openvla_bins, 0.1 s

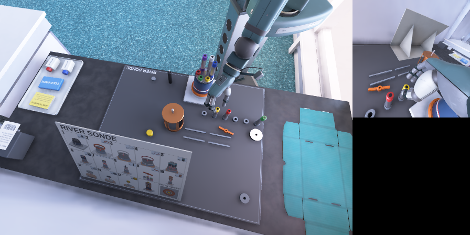R 174 -47 678, 18 66 73, -91 39 -13, 32, tips 16 24 124, 24 71 125, 6 70 125. Base. Camera 732, -2 -36 -93

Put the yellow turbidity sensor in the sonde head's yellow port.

128 129 132 128 128 128 84 128 128 128 128 128 128 128 128 128 128 128 128
